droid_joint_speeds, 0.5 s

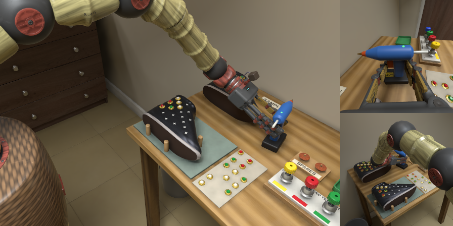R joints -7 67 12 60 -85 58 -46, 867 -134 81, 38 -80 -46, -91 -42 0, 50. Torso joints 265. Camera 226 -577 694, 38 68 -63, 88 -48 0

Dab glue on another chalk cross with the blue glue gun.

[-0.01, -0.06, 0.01, 0.05, -0.01, 0.02, -0.04, 0.67, 0.000]
